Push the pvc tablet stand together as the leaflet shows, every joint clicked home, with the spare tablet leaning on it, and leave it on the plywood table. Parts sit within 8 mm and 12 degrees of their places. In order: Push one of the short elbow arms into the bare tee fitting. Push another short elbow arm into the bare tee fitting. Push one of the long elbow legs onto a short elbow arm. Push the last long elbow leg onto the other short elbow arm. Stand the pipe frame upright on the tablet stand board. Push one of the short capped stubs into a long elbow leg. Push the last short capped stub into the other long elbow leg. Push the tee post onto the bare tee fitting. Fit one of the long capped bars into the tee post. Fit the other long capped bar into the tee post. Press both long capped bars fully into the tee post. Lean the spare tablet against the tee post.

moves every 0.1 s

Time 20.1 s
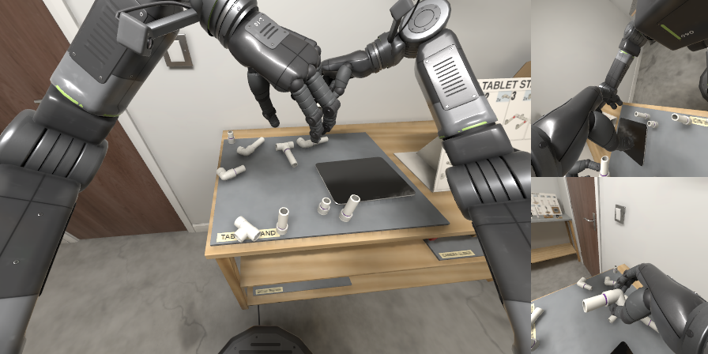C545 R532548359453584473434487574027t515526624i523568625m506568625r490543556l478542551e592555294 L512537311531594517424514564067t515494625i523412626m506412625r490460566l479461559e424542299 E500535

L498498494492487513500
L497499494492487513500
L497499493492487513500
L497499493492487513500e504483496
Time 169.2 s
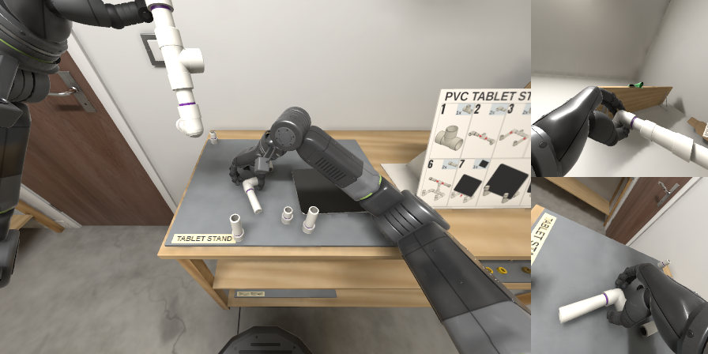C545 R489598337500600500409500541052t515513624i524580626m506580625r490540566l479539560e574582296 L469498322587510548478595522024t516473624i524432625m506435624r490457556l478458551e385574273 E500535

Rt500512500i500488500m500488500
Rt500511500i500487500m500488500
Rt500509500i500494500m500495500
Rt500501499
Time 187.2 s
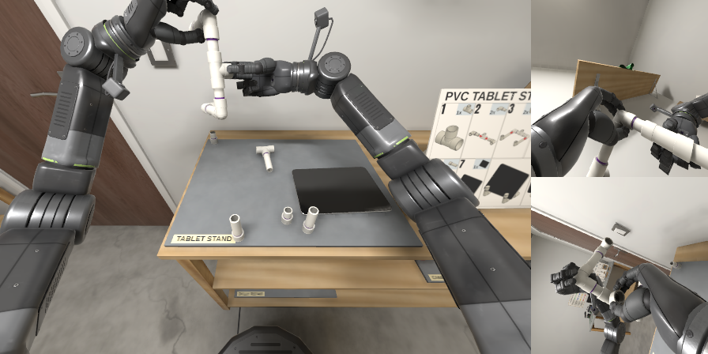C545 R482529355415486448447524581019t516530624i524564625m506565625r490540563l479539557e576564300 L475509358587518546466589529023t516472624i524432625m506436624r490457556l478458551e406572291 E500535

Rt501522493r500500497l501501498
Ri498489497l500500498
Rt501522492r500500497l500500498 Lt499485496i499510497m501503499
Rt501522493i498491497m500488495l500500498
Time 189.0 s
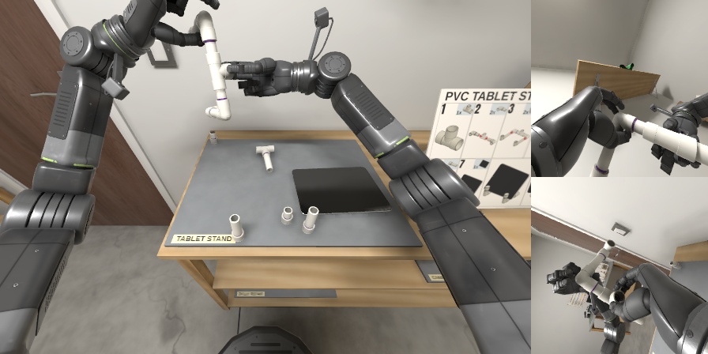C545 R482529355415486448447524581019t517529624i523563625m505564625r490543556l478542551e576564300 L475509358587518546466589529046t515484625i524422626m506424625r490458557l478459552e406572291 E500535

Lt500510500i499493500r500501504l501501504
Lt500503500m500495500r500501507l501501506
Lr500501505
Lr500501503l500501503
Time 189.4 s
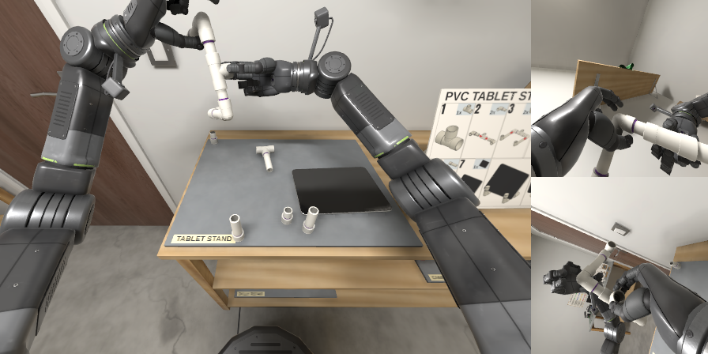C545 R482529355415486448447524581019t517529624i523563625m505564625r490543556l478542551e576564300 L475509358587518546466589529058t515490624i524417626m506417625r490460565l479461558e406572291 E500535

Lr500500501
Rt499522492i499490497 Lr500500501l500500501
hold
hold
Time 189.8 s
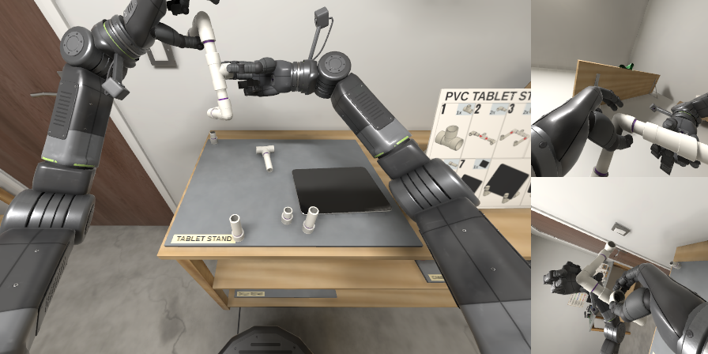C545 R482529355415486448447524581019t517530624i524563625m505564625r490543556l478542551e576564300 L475509358587518546466589529058t515490624i524417626m506417625r490460566l478461559e406572291 E500535

B502504500
B510514500
Rt498521493m500489496 B519526500
B525536501
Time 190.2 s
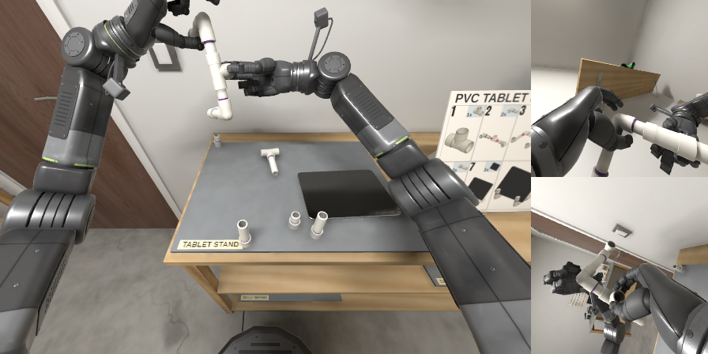C545 R482529355415486449447524581019t517530624i524562625m505564625r490543556l478542551e576564300 L474509359587519546465589529058t515490624i524417626m506417625r490460566l479461560e407572291 E500535

B526538501
B524534501
L504496494501500500500 B517524501
B507511500
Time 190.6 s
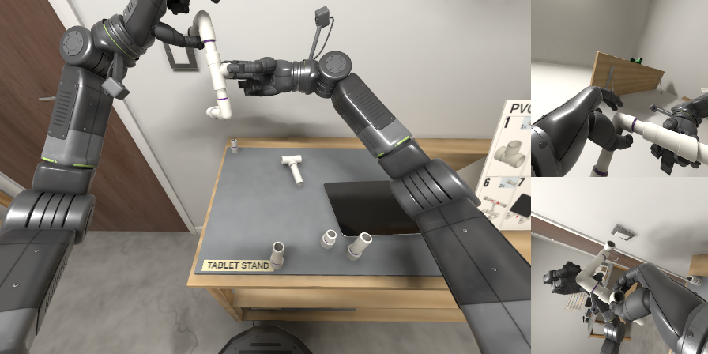C545 R483529354415487448447525581019t516530624i524562625m505564625r490543556l478542551e579564298 L475509357587518546466590529058t515490624i523417626m506417625r490460566l479461560e409571289 E500535

R507496495
hold
Rt497520493i498491497m501489496
hold
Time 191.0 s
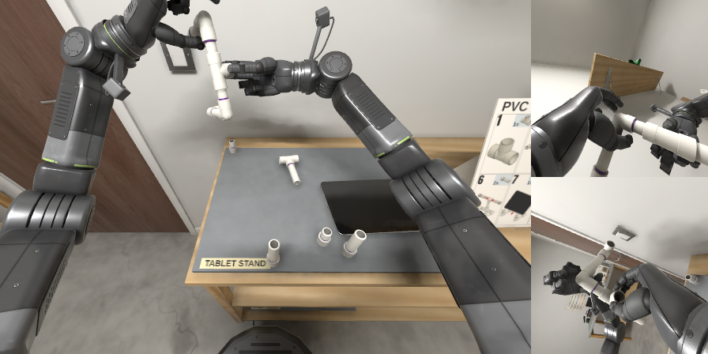C545 R482529355415486448447524581019t516530624i524562625m506564625r490543556l478542551e576564300 L475509358587518546466589529058t515490624i523417626m506417625r490460566l479461560e406572291 E500535

hold
hold
hold
hold
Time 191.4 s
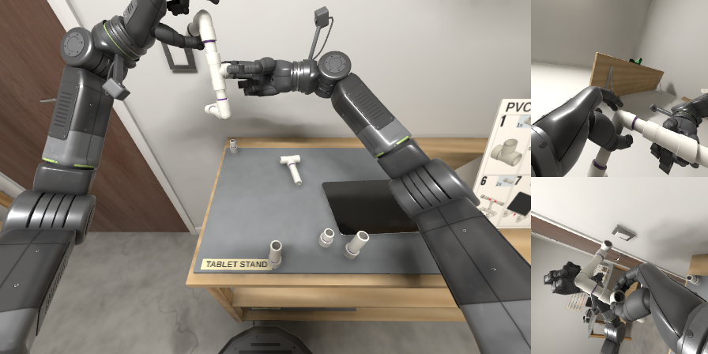C545 R482529355415486448447524581019t515530624i524562625m506565625r490543556l478542551e576564300 L475509358587518546466589529058t515490624i523417626m506417625r490460566l479461560e406572291 E500535

hold
hold
L499500498
L497500497
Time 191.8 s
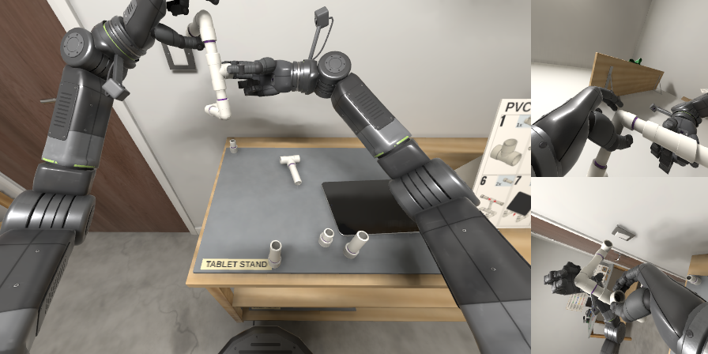C545 R482529355415486448447524581019t515530624i524562625m506565625r490543556l478542551e576564300 L475509358587518546466589529058t515490624i523417626m506417625r490460566l479461560e406572291 E500535

R504499497502499500500t500520493i498492497 L493500496
R507500496505498498500 L488499494
R513501495510496496500 L484498491
R517502494513494495500 L480496489
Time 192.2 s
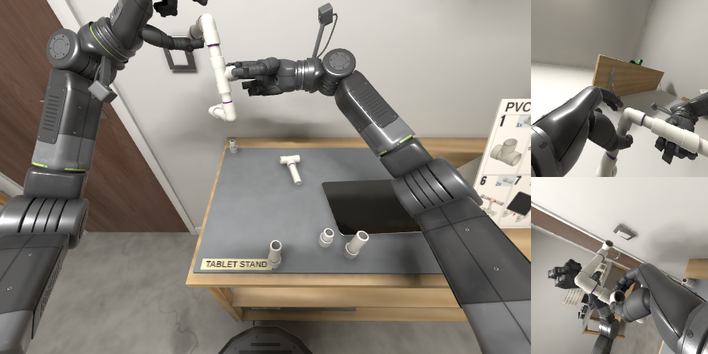C545 R485530353417494444444519581019t515530624i523563625m506565625r490543556l478542551e577563300 L469509356587518546466589529058t515490624i523417626m506417625r490460566l479461560e404573289 E500535

R521503492516493494500 L478493489
R523504491517493493500t500521492i499491497 L479491492
R524504491518493493500 L480486499
R523504491518492493500 L483483507
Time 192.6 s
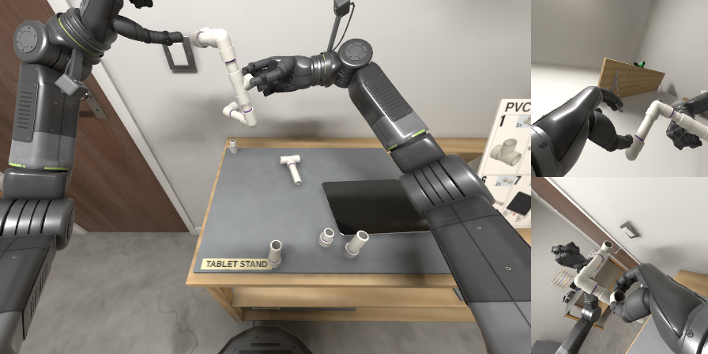C545 R494533350423516438438507578019t515530624i524562625m506565625r490543556l478542551e579561299 L460506354587518546466589529058t515490624i523417626m506417625r490460566l479461560e400571287 E500535

R523504491518492493500 L488483510
R522504492518492493500 L494487510
R520505492517491494500t500521493i498490497m499487495 L498492505e503489503
R518506491517490494500 Le500494501
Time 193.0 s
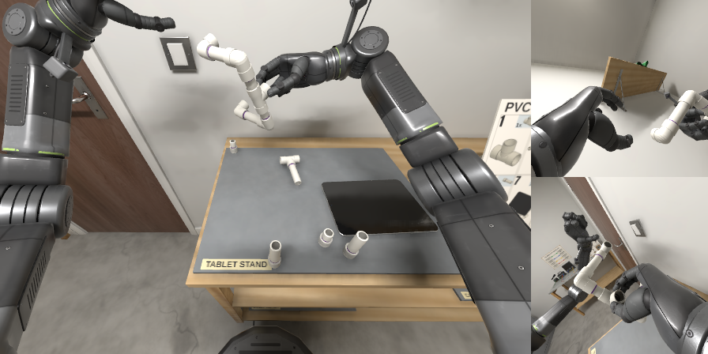C545 R503537348433538436429495571019t515530623i524562625m506565626r490543556l478542551e581558299 L457502358587518546466589529058t515490624i523417626m506417625r490460566l479461560e402565290 E500535

R516508491517489494500
R515509491516489495500
R515509492516488495500
R515509492516488495500
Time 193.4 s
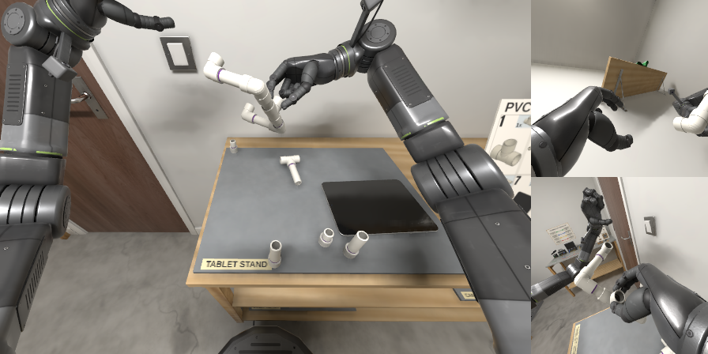C545 R509541345447557437419487557019t515530623i524562625m505565626r490543556l478542551e581556299 L457502358587518546466589529058t515490624i523417626m506417625r490460566l479461560e401565289 E500535

R514509491516488495500e500491500
R514510491516488495500
R512510491516488495500
R509512492515487496500t501520494i498491497
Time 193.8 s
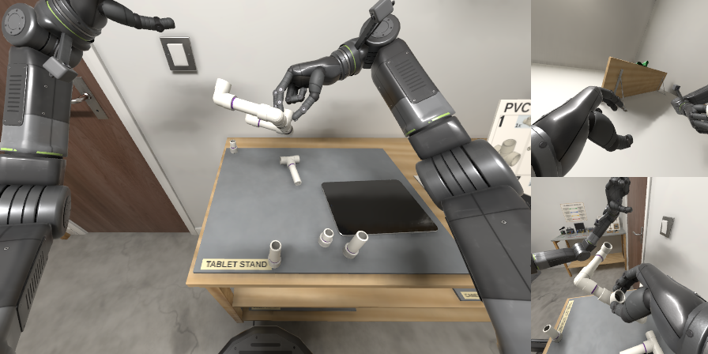C545 R514546342460572443411483541019t515530623i524562625m505565626r490543556l478542551e582553299 L457502358587518546466589529058t515490624i523417626m506417625r490460566l479461560e401565289 E500535

R505514492515486496500 L501499499
R502516492514485496500
R501516492513485497500
R500516492513485497500
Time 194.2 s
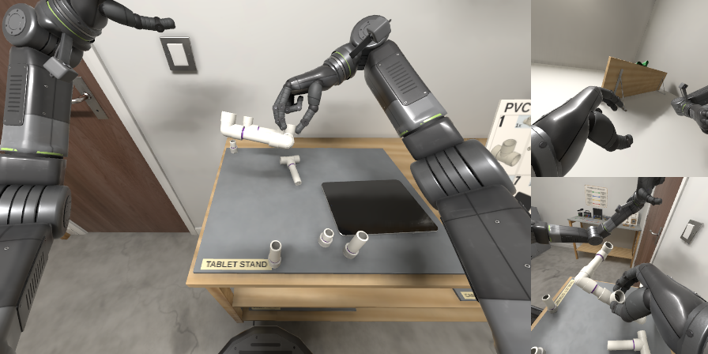C545 R516554340476585453403482516019t515530624i523563625m505565626r490543556l478542551e580554299 L457502358587518546466589529058t515490624i523417626m506417625r490460566l479461560e402565289 E500535

R501516492513485497500
R500516492513485497500
R499517492513484497500t500519493m501488495
R497518492512484497500
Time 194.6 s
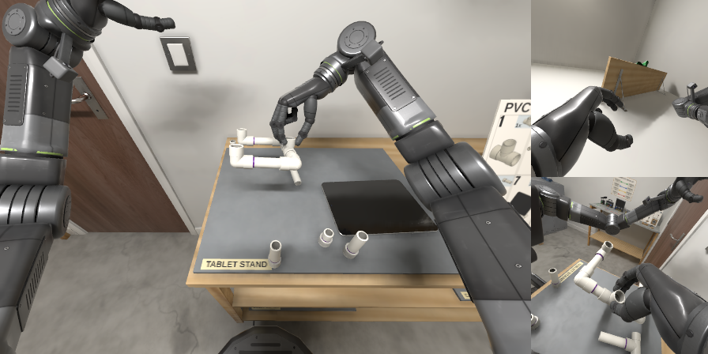C545 R516562338489593465401486492019t515530624i523563625m506565626r490543556l478542551e578555300 L457502358587518546466589529058t515490624i523417626m506417625r490460566l479461560e401565289 E500535

R495519492511483498500
R493520493510483498500
R491520493510482498500t501521493m499487495e490503502
R490520493509482498500
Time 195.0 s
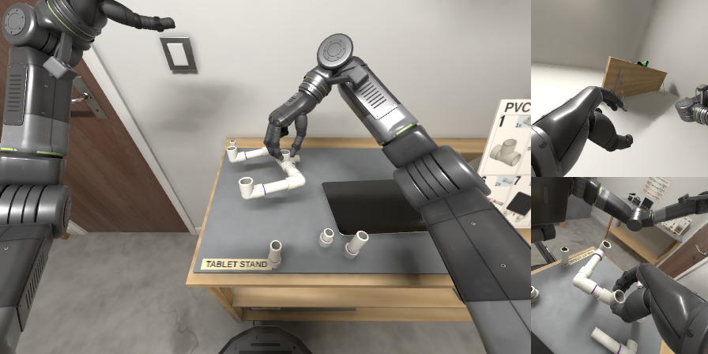C545 R513570336500597478406492467019t515530623i523563625m506565626r490543556l478542551e575557300 L457502358587518546466589529058t515490624i523417626m506417625r490460566l479461560e402565289 E500535

R490520492509482499500
R491521492509483499500e494500501
R493522493508485499500e496500501
R495522495507487499500e496503501
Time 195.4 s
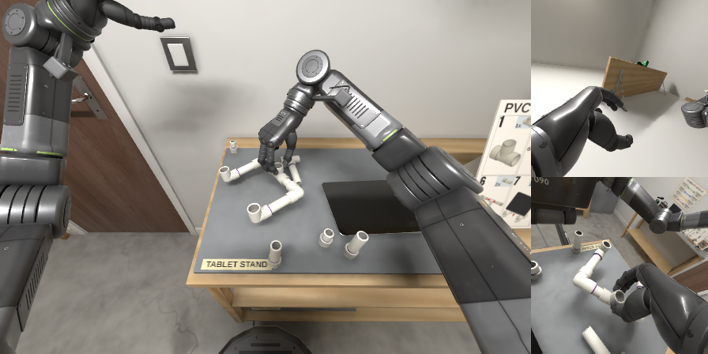C545 R510580334505599490416499446019t515530623i523563625m506565626r490543556l478542551e573558301 L457502358587518546466589529058t515490624i523417626m506417625r490460566l479461560e402565289 E500535

R496523496504491500500
R498521498502496500500
R500515498
R501509499t502519494m500486494
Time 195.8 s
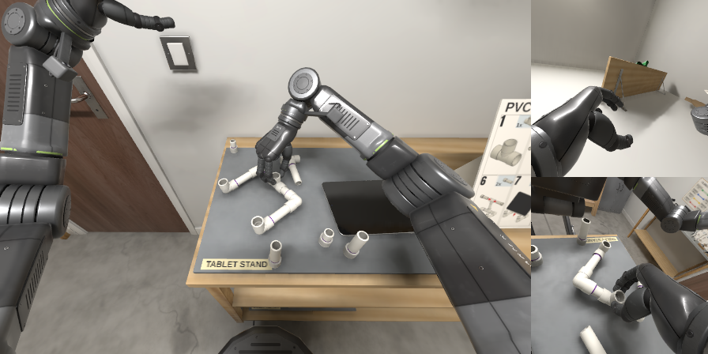C545 R509587333507600493419501441019t514530623i523563625m506565626r490543556l478542551e573562301 L457502358587518546466589529058t515490624i523417626m506417625r490460566l479461560e402565289 E500535

R502504499
hold
hold
hold
R501501498499503502500
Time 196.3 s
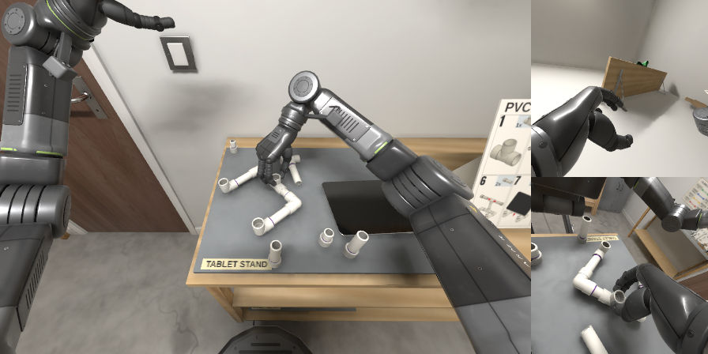C545 R509589333506600493419501441019t515530624i523563625m506565626r490543556l478542551e573563301 L457502358587518546466589529058t515490624i523417626m506417625r490460566l479461560e402565289 E500535

R502503498499507504500
R503506498499509506500
R504506498499509506500
R502505498499505504500
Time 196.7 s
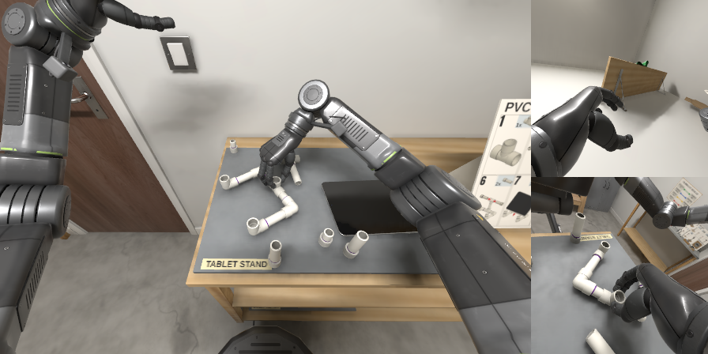C545 R509591333498600491413494451019t515530624i523563625m506565626r490543556l478542551e578567299 L457502358587518546466589529058t515490624i523417626m506417625r490460566l479461560e402565289 E500535

R501503498
hold
hold
Rt502521493
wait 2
R501500499t501511497i499495498m500493497
Rt499500500i500499500m500499500
Rt500499500i500501500m500501500
Rt500499500i500502500m500502500
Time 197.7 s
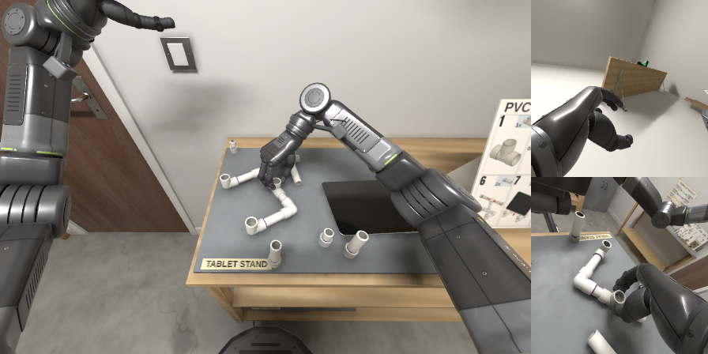C545 R509592333498600491413493451022t515528624i524563625m506566626r490543556l478542551e579569299 L457502358587518546466589529058t515490624i523417626m506417625r490460566l479461560e402565290 E500535

Rt500499500i500502500m500502500
Rt500498500i500503500m500502500
Rt500491500i500510500m500508499r500499502l501498502
Rt500489500i500512500m500510499r500498506l500499503
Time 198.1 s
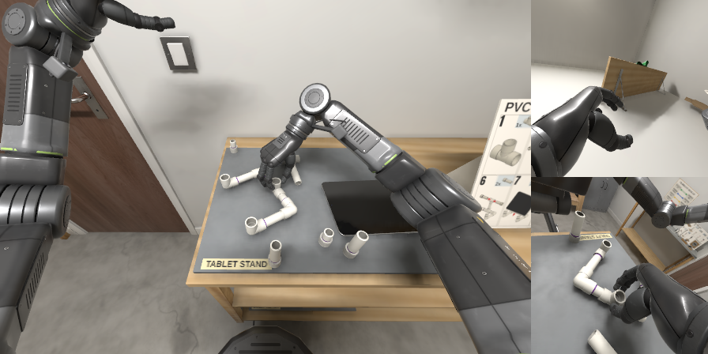C545 R509592333498600491413493451030t515525624i524568625m506570626r490542557l478542551e579569298 L457502358587518546466589529058t515490624i523417626m506417625r490460566l479461560e402565289 E500535

Rt500492500i500509500r500499505l501498506
Rm500503500l500499504
Rr500500502
Rr500500502l500500502
R501497499r500500502
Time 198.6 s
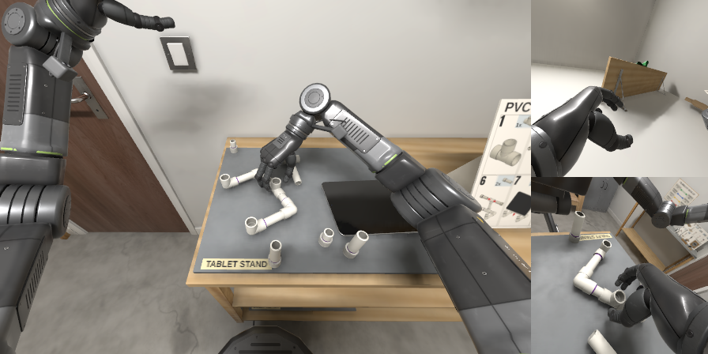C545 R509592333498600491413493451046t515516624i524577625m506577625r490541563l478540557e579569298 L457502358587518546466589529058t515490624i523417626m506417625r490460566l479461560e402565289 E500535

R501494499r500500502
R501489500r500500502l501500501
R501483501
R502479499r500499501
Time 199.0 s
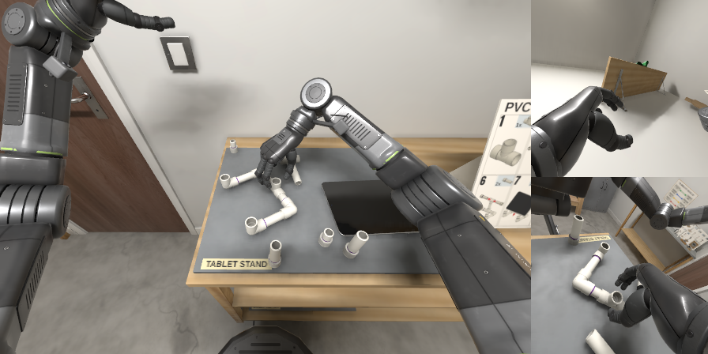C545 R509589333498600491413493451046t515516624i524577625m506577625r490541565l479540559e578567299 L457502358587518546466589529058t515490624i523417626m506417625r490460566l479461560e402565289 E500535

R505478494501499500500r500499501l500499501
R511481485501497500500e512492497
R519486474502495500500e524497493
R526492463502493500500t501501500
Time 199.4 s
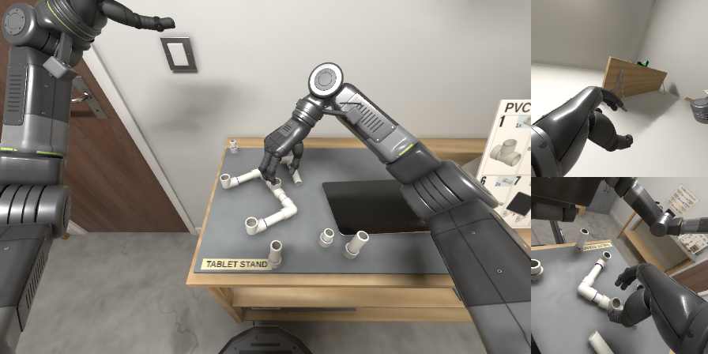C545 R513581328498600493415494448046t515516624i524577625m506577625r490540566l479539560e583564298 L457502358587518546466589529058t515490624i523417626m506417625r490460566l479461560e402565289 E500535

R531497456503492499500t501508500i500497500m500496500r500500499l500501499
R532497453503491499500t500502500i500498500m500498500r500501500l500501500
R533498452503491500500t500505500i500497500m500497500r500500499
R531498453502491500500t500498500i500499500m500499500r500500501
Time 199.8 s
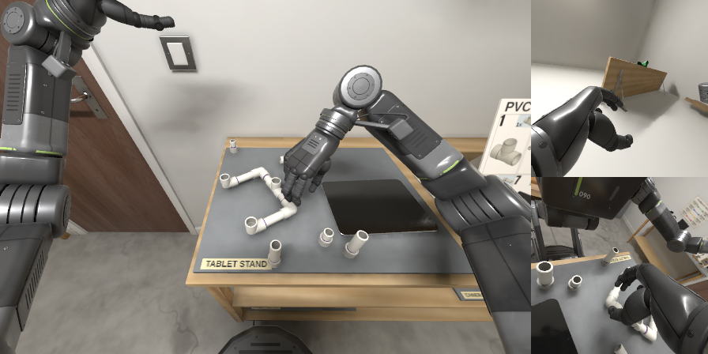C545 R525580311499600497421498438039t515521624i524575625m506575625r490541566l478540559e598567291 L457501358587518546466589529058t515490624i523417626m506417625r490460566l479461560e401565289 E500535

R530498455502491500500e532503478
R525498463501492499500e526500481
R518499473501495499500m500501500
R509499485500497500500l501499500
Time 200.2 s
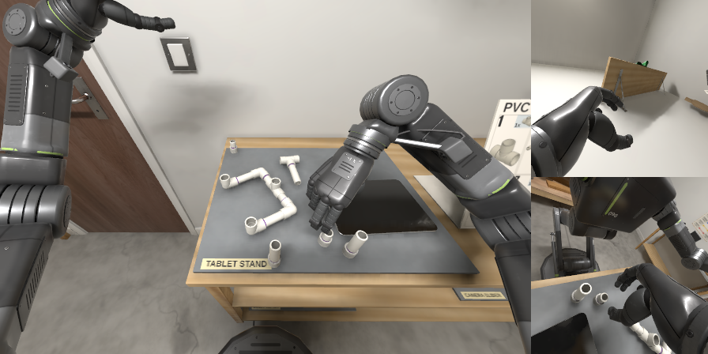C545 R535580297500600500428500431040t515519624i524574625m506574625r490540566l478540560e608568284 L457502358587518546466589529058t515490624i523417626m506417625r490460566l479461560e401565290 E500535

R504499493
hold
hold
hold
hold
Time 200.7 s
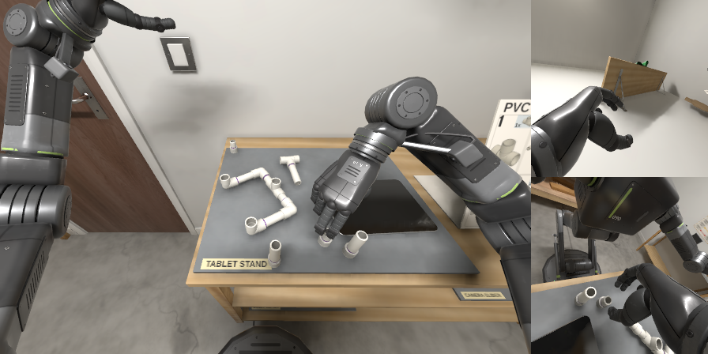C545 R536580295500600500429500430040t515519624i524574625m506575625r490540566l479539560e609568283 L457502358587518546466589529058t515490624i523417626m506417625r490460566l479461560e402565290 E500535

hold
hold
R499500500
hold
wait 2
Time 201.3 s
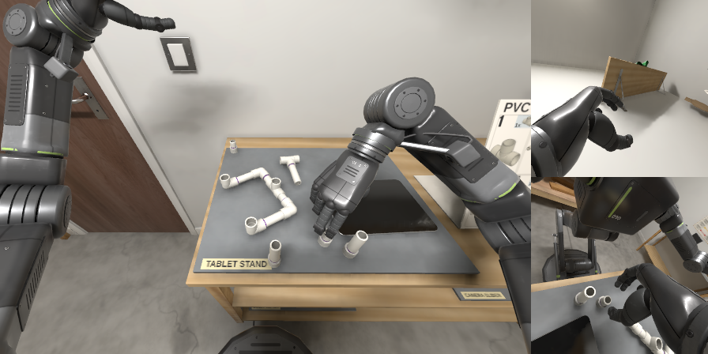C545 R535580295500600500429500430040t515519624i524574625m506575625r490540566l479539560e609569283 L457502358587518546466589529058t515490624i523417626m506417625r490460566l479461560e402565290 E500535

R501504498
R501510498
R501515498
R500518499
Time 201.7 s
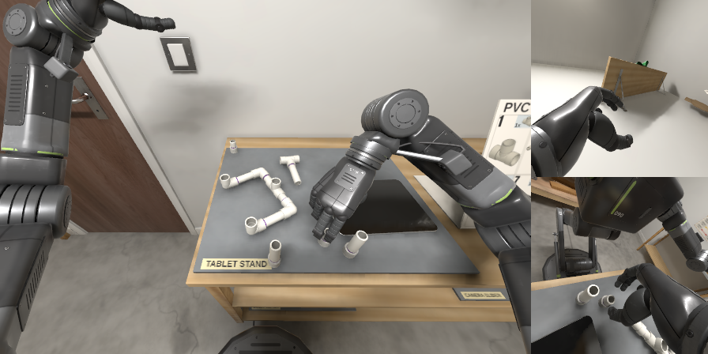C545 R536585295500600500429500430040t515519624i524574625m506575625r490540566l479539560e610571282 L457502358587518546466589529058t515490624i523417626m506417625r490460566l479461560e401565290 E500535

R500518499
R500516499
R500512499
R500508499
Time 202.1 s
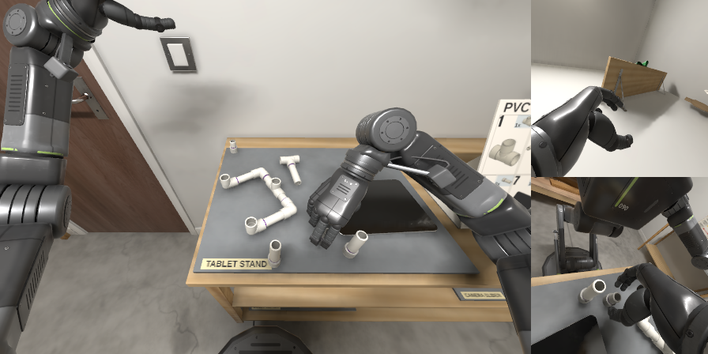C545 R535591295500600500429500430040t515519624i524574625m506575625r490540566l479539560e610574280 L457502358587518546466589529058t515490624i523417626m506417625r490460566l479461560e401565290 E500535

R501504499
hold
hold
R500499499t500502500i500498500m500497500
Rt500508500i500492500m500492500
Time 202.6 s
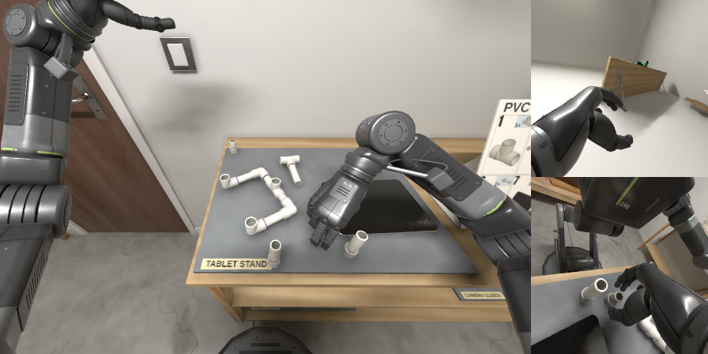C545 R536592295500600500429500430038t515520624i524573625m506573625r490540566l479539560e611575280 L457502358587518546466589529058t515490624i523417626m506417625r490460566l479461560e401565290 E500535

Rt500511500i500489500m500488500
Rt500510500i500488500m500488500
Rt500510500i500495500m500495500
Rt500502500i500495500m500495500
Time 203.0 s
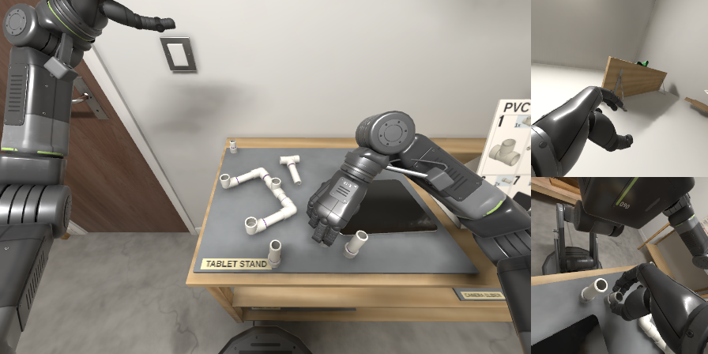C545 R536592295500600500429500430016t515531625i524562625m506562626r490540566l479539560e611575280 L457502358587518546466589529058t515490624i523417626m506417625r490460566l479461560e401565290 E500535

Rt500503498i499497499m500496498r500500499
Rt501515494i498491496m499490495r500500497l500500498
Rt503528489i498487495m499487493
Rt503530487i498487495m499487493r500500497l501500497
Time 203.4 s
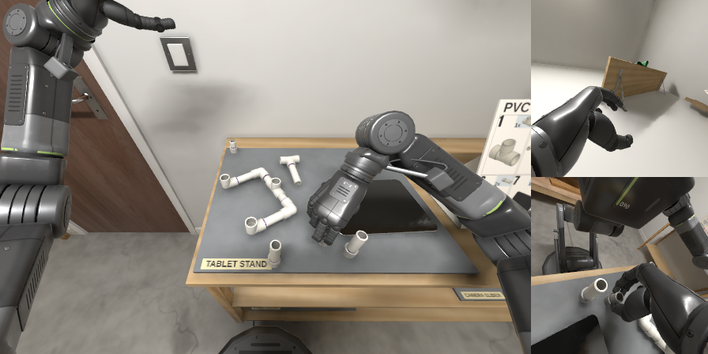C545 R536592295500600500429500430012t516532623i523558624m506560624r490540564l479539558e611575280 L457502358587518546466589529058t515490624i523417626m506417625r490460566l479461560e401565290 E500535

Rt502522492i499491497m500489495r500500497
R500496499t501520493r500500497l501501497
R500493499t501519493r500500497
R500488499t501519493i498492497m499489495r500500497l500500498
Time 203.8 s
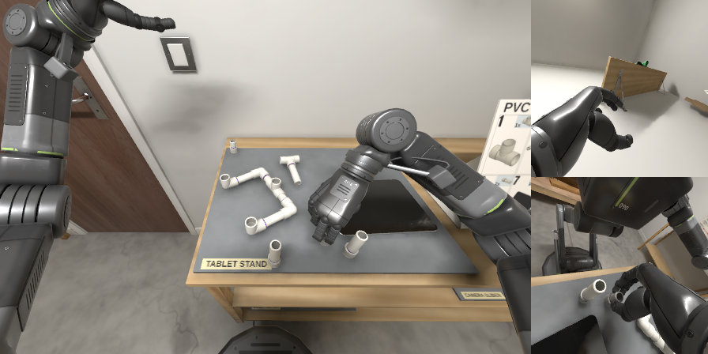C545 R536591295500600500429500430012t516532623i524558624m506560625r490540560l479540555e611574280 L457502358587518546466589529058t515490624i523417626m506417625r490460566l479461560e401565290 E500535

R500484499t501518494i498493498m499490496r500501497l500500498
R500480499l500500498
R500481499t500517494r500501498l500501498
R500485499t500516495
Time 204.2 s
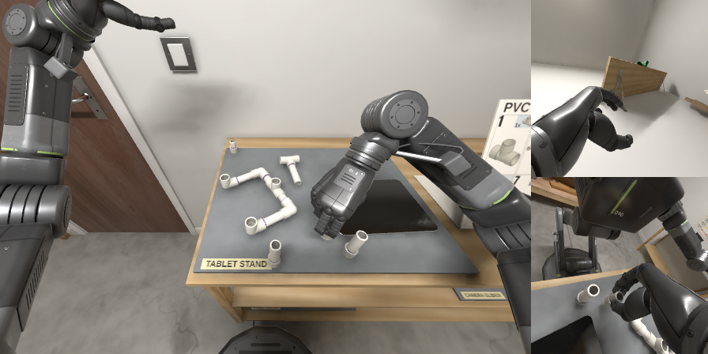C545 R535584295500600500429500430012t516533623i523559625m505561625r490541557l479540552e609571282 L457502358587518546466589529058t515490624i523417626m506417625r490460566l479461560e401565290 E500535

R501490499r499501498l500501499
R501495499
hold
Rt500516495i499494498m500491496r500502499l500501499
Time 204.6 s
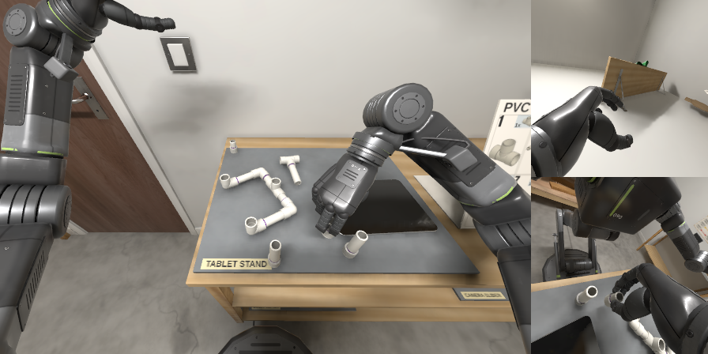C545 R536582295500600500429500430013t516532624i523559625m505560625r490542556l478541551e609570282 L457502358587518546466589529058t515490624i523417626m506417625r490460566l479461560e401565290 E500535

hold
hold
R500496499502499500500t500515495 L501499497498501500500t500495500i500505500m500505500
R500493500505497501500 L501499496495502500500
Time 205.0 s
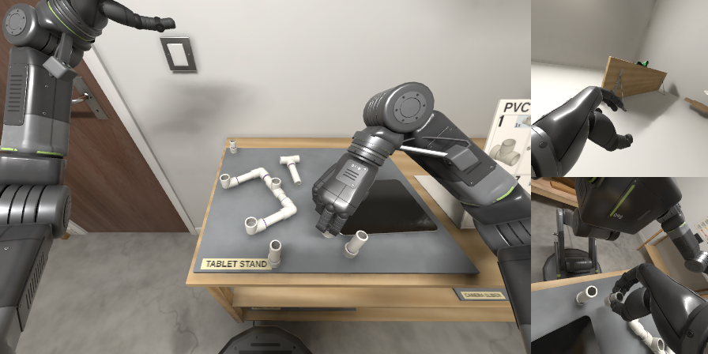C545 R536581295500600502429501429013t515532624i523559625m506560625r490543555l478542551e609570282 L457502358587519545466590528053t515488624i523420626m506419625r490460566l479461560e401565290 E500535

R499488501509495503500 L501498493490503500500t500495500i500505500m500505500
R499484501512493505500e503491500 L502498490486504500500t500499500i500501500m500500501
R499481502515492506500 L503499488483506501500t500493499i500504499m500503499r500500499l500500499
R499479503517491506500 L503499488481507501500t500499500i500501500m500502500r499500500l501500500
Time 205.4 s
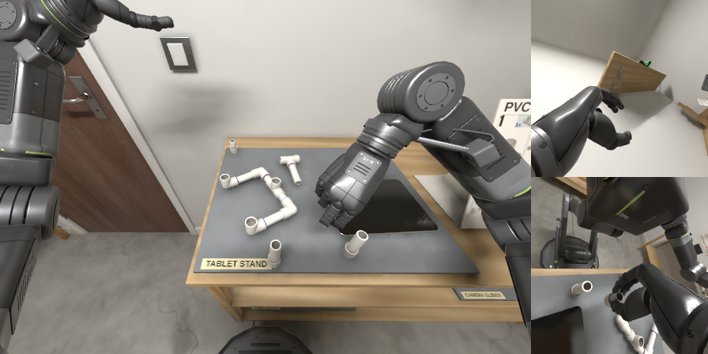C545 R535575297492598519436509424013t515532624i523559625m506560625r490543555l478542550e610566283 L458502354590527535467594512044t515482624i523424625m506423625r490460566l478461559e399564288 E500535

R499479503517490506500 L503499488481507500500t500496500i500503500m500503500r500500499
R499479503517490507500 L503499488481506500500t500501500i500499500m500500501r500500501
R499480503517491507500 L503500488480506501500
R499480503517491506500 L503499488480506501500t500501500
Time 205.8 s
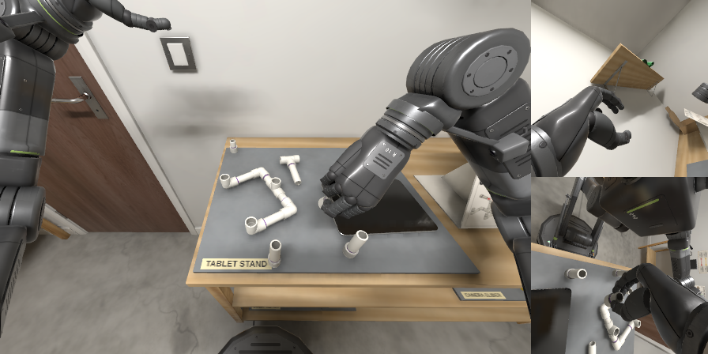C545 R534567299480590539445522420013t515532624i523559625m506560625r490543555l478542550e610564283 L459503349592535518466593489044t515482624i523424625m506424626r490460566l479461560e396561286 E500535

R499479503516490506500 L503499488481506500500
R499479503516490506500 L503499488481507500500
R499480504517491506500 L503500489481507501500
R500481504517491507500 L505501488481506501500
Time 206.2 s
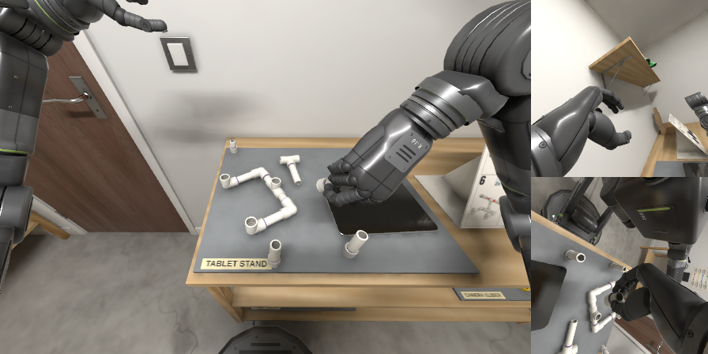C545 R533558302467577555453537420013t515532624i523559625m506560625r490543555l478542550e611562282 L460503345592538500464587468044t515483624i523424625m506424626r490460566l479461560e394559285 E500535

R500481504517491507500 L510504488481506501500
R500481504517490506500 L517506488481506500500
R499481504517490506500 L526510489481506500500
R499481504516491506500 L533514488481507500500
